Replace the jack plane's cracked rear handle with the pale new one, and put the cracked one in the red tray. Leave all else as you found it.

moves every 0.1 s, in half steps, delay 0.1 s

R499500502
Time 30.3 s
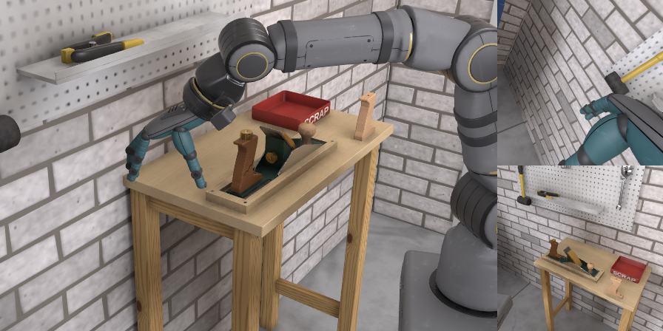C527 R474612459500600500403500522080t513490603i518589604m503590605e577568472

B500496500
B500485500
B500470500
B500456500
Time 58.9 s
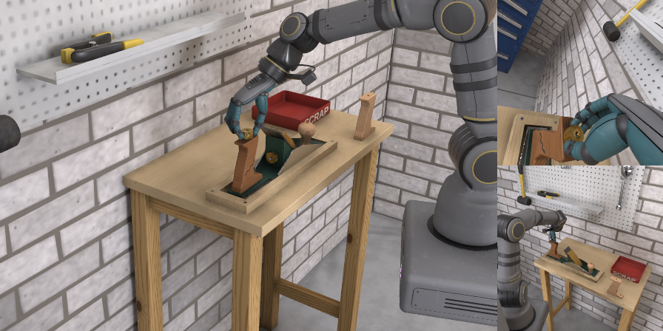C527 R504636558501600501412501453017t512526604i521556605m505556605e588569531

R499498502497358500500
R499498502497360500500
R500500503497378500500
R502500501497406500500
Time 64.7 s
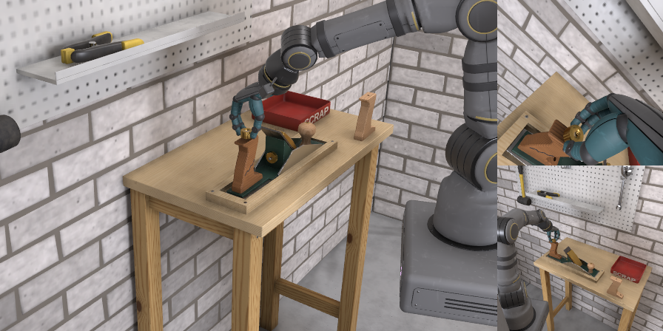C527 R504636558501600499416501554017t513526604i520556605m505556604e599566527

R499498504500404503500
R499498504499404502500t500510497i499492498m500493498
R499498504499400502500
R498498503499390502500
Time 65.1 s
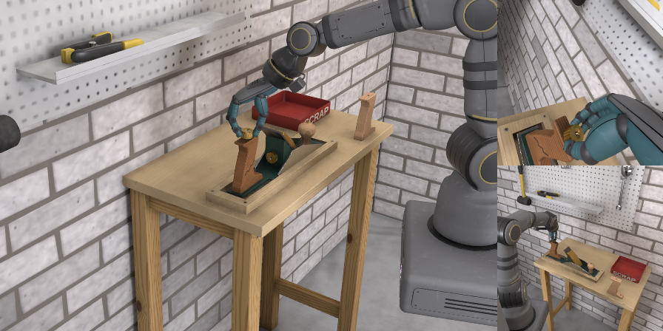C527 R504636558501600500400501501017t513526604i521556605m505556605e597566529

R499498502498380503500
R499498502496370502500
R499500502496364502500
R499500502497358500500
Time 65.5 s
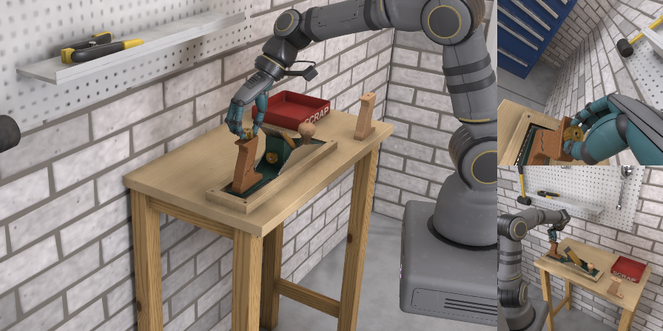C527 R504636559500600501425501434017t513526604i521556605m505555605e583571533

R499500502497362500500
R500500503497382500500
R502500501498410499500
R502500501498448499500
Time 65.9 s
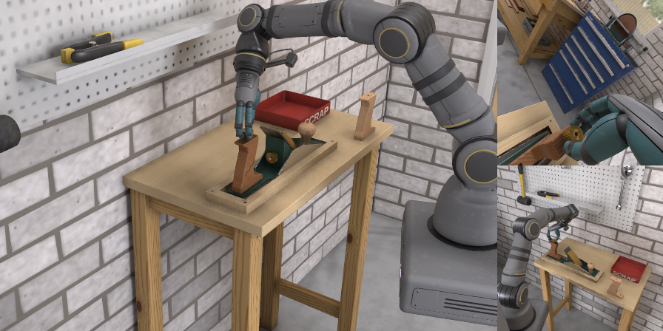C527 R503636559500600500487500401017t513525604i520555605m505555605e568582541

R502500501500476500500
hold
hold
hold
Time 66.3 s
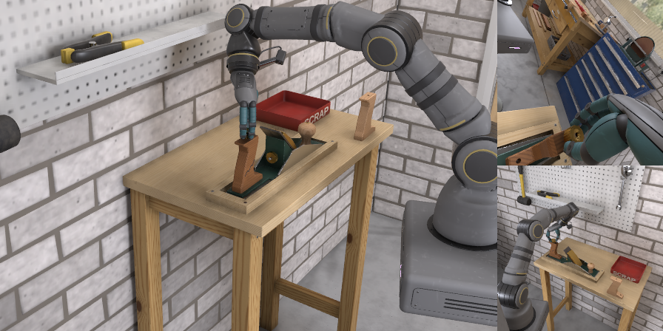C527 R503636559500600500498500400017t512525604i520555605m505555605e566584542

R502498501500508500500t501507498i499496499m500496499
R502498501500518500500t500502500i500499500m500499500
R502498501500542500500t500499500i500501500m500501500e521474481
R502500501500568500500t500499500i500501500m500501500
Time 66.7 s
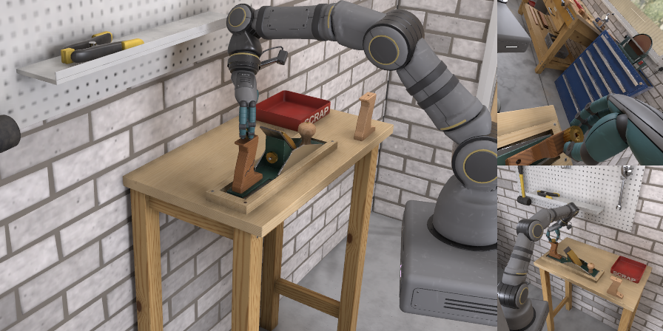C527 R503636559500600500489500401019t512524604i521556605m505556605e567582541

R502500501500602500500t501498500i500502500m500502500
R502498501500628500500t501498500i500503500m500502500
R502498501500646500500t501496500i500504500m500504500
R500496500500650500500i500503500m500502500
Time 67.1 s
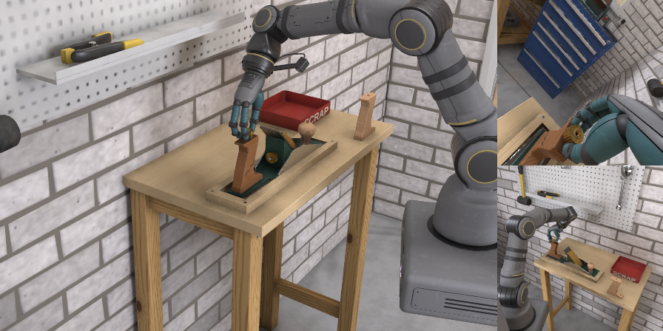C527 R504636559500600500430501429025t512521604i521559605m505559605e581572534

R500496500499638502500t500497500
R500496500500626500500t500498500m500501500
R499498502500614500500
R497498500502604501500
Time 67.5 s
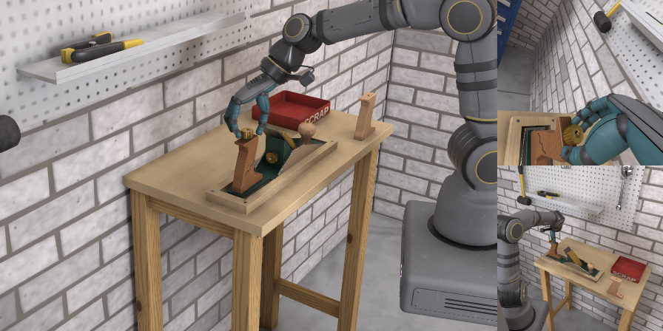C527 R504636559502600500400502498030t512518604i521561605m505561605e596566529

R496498499500598503500
R496496499500594503500i499500500
R497498500500600503500
R499498502502610501500m501500500
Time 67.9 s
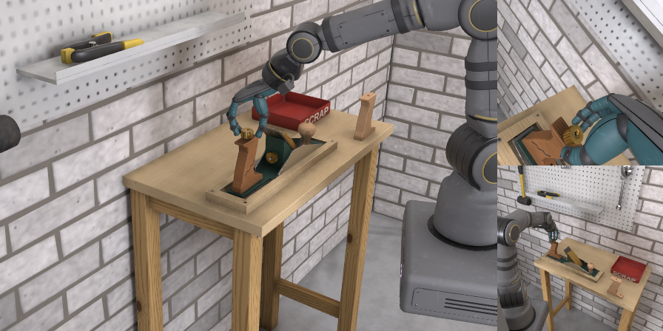C527 R504635558501600499414502551030t512518604i520561605m505561605e600565527

R498500503502620501500
R498498503502634501500
R498500503503646500500e396534449
R499500502503652500500
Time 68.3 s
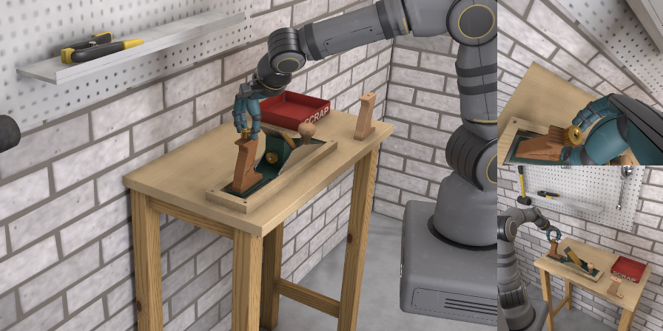C527 R504635558500600498472502596030t512518604i520561605m506561605e589568522

R498500499503654500500
R498500499503654500500
R500502500501644498500
R500502500498620499500
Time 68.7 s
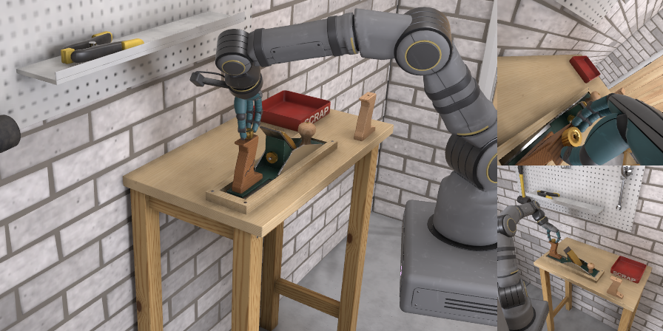C527 R503635558500600500557500582030t512518604i520561605m506561605e567581517

R500502500498588499500
R502500501498550499500
hold
R500498503500506500500
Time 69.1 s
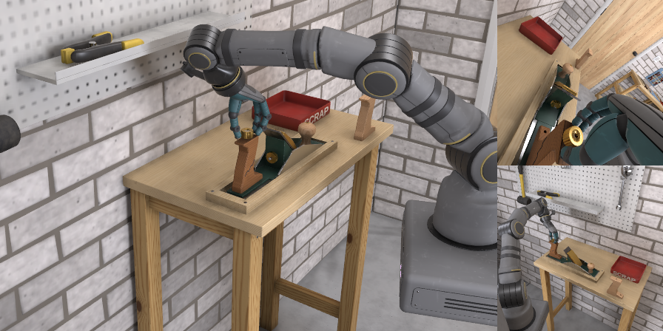C527 R503636558500600500584500554030t512518604i520561605m506561605e558589520

R500498503
hold
Rt500501500i500498500m500498500
Rt500507500i500492500m500493500
R500498500500498500500t500504500i500496500m500497500
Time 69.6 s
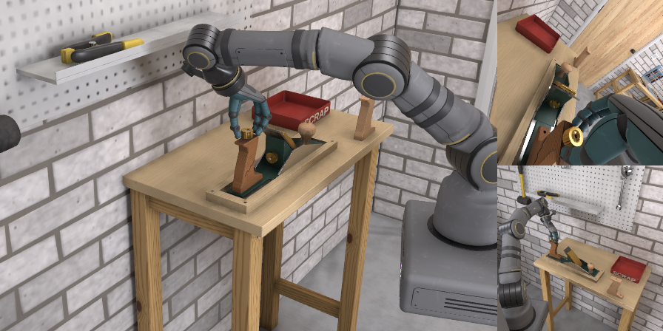C527 R503636558500600500585500553026t513520604i520559606m506559605e558589520

R500500500500496500500t501506499i500497499m499498499
R500500500500492500500t501510498i500497499m499497499
R502500501500484500500t501511497i500496498m500495498
R502498501500474500500m500496499
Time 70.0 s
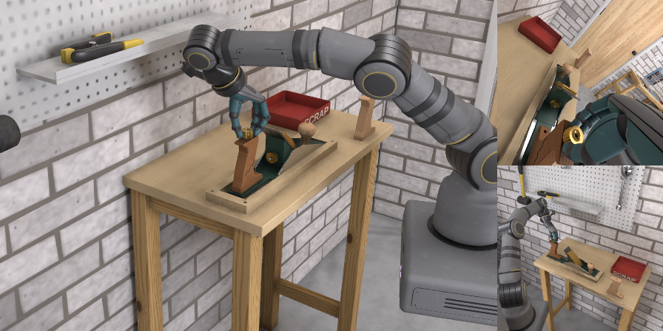C527 R503636558500600500582500557019t513524604i520555605m505555604e559589520

R502498501500452500500t501511497i499495499m500496499
R502498501500430500500t500512497m500496499
R502498501500400500500t500510497
R502498501500376500500t500507498i500497499m500498499
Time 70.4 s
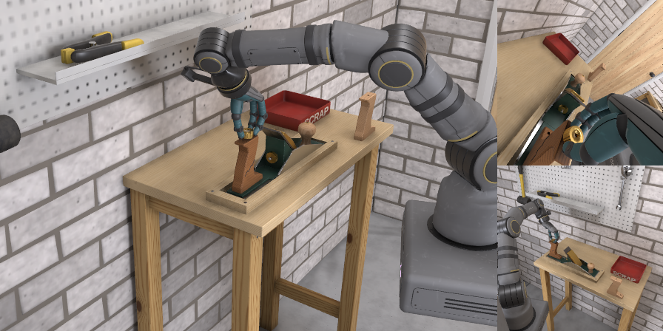C527 R503636558500600500557500582018t513524604i520555605m505555604e567581516

R503498502500360500500t500509498i500496499m500497499
R503498502500354500500t500508498i500497499m500498499
R502498501500356500500t500510497i499496499m500497499
R502498501499360502500t500512497
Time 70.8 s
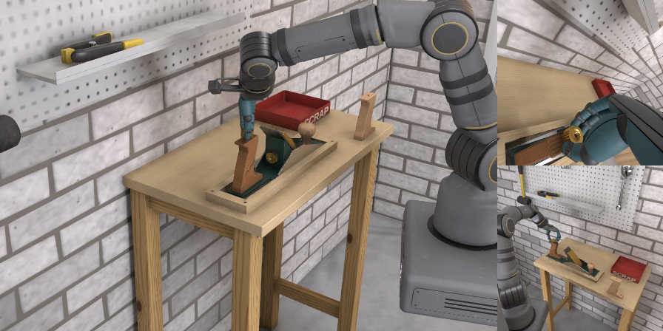C527 R504636558501600500478500598018t514524604i520555605m505555604e587569521

R500498503499368502500i499495499m500496499
R500496503499376502500t499512497i499493499m500495499
R499498504499388502500m500494498
R499498504499398502500i499492498
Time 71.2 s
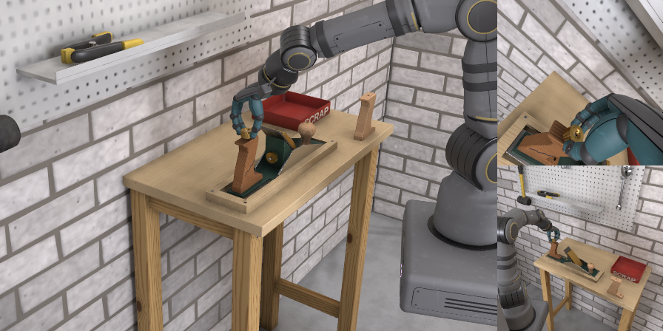C527 R504636558501600499418501557018t513525604i520556606m505556605e599565527

R499498504499404502500
R499498504499404502500
R499498504499400502500
R500498503499392502500
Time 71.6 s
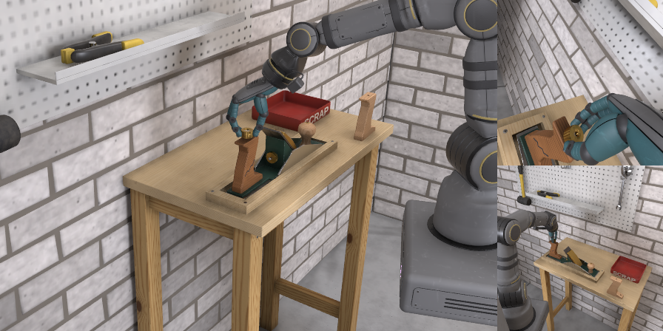C527 R504636558502600500400501504017t513526604i520556605m505556605e597566528

R500498503499382502500
R499498502498372503500
R498500503496364502500
R499500502497358500500e384562544
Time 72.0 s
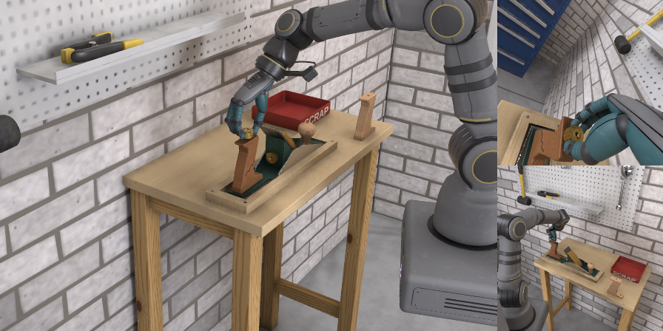C527 R504635558500600501422501438018t513525604i520556605m505556605e584570532

R500500503497358500500
R500500503497376500500
R500500503496402499500
R500500503498440499500
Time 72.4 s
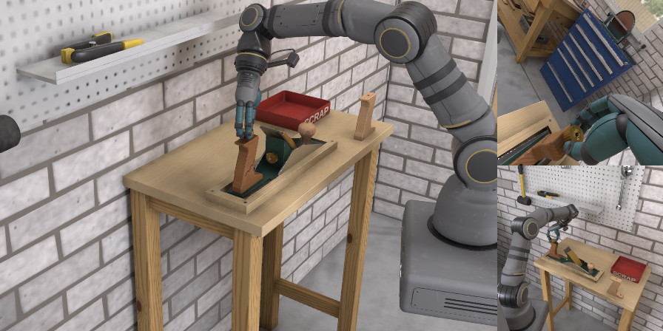C527 R504635559500600500485500401017t512525604i520555605m505556605e568581540

hold
Rt501509497i499494498
Rt502510497i499493498
hold
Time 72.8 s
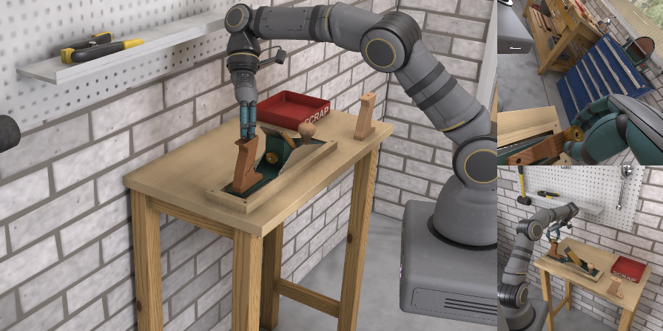C527 R503635559500600500498500400018t513525604i520555605m505556605e565584541

Rt502511497
R502498501500506500500t501505499i499497499m500497499
R502498501500512500500t499500500i499500500m500499500
R502498501500530500500t500499500i500501500m500501500
R502500501500552500500t500498500i500502500m500502500
R502500501500582500500t501498500i500502500m500502500
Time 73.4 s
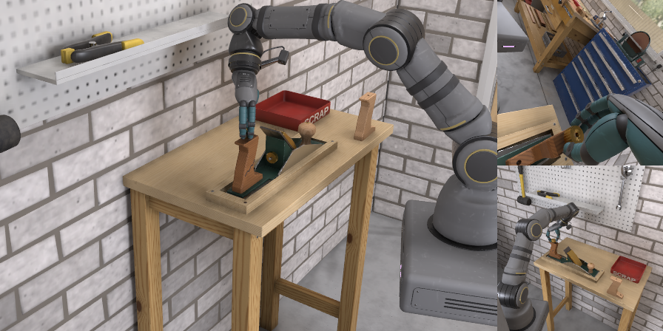C527 R504635559500600500484500401021t512523604i520557605m505558605e568581540

R502500501500608500500t500497500i500503500m500502500
R502498501500626500500t500497500i500503500m500503500
R502498501500634500500t500497500m500502500
R500496500500636500500t500497500
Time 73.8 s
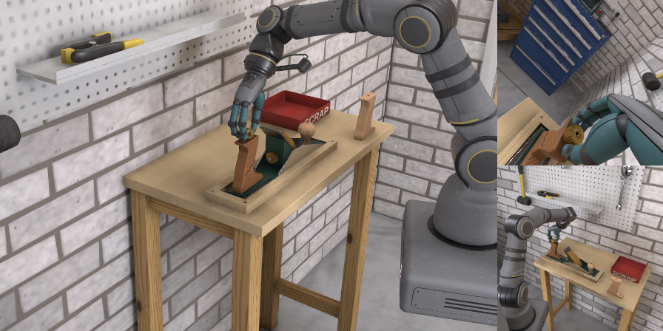C527 R504636559501600500426500433027t512520604i520561605m505561605e582571533

R500498500500636500500
R500498500500628500500
R497496500502614501500
R496496499500602503500
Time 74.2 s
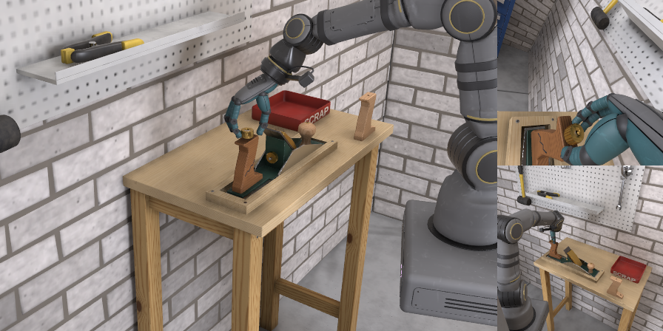C527 R504636558502600500400502502030t512518604i520561605m505561605e597566529

R496496499500596503500
R496498499500594503500t501499500
R496498502502596501500
R498498503502606501500
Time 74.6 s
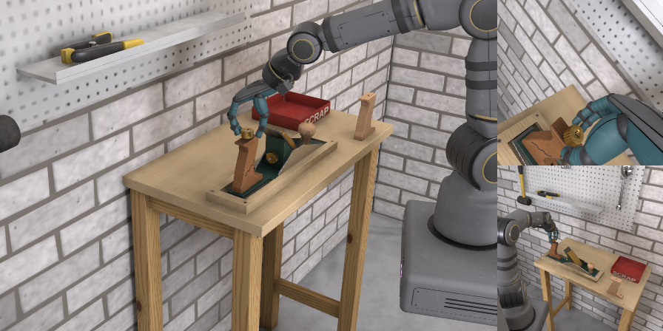C527 R504635558501600499416502554030t513518604i520561605m505561605e599565527

R498498503502620501500
R499498502502630501500e421520455
R499500502503636500500
R497500500503638500500
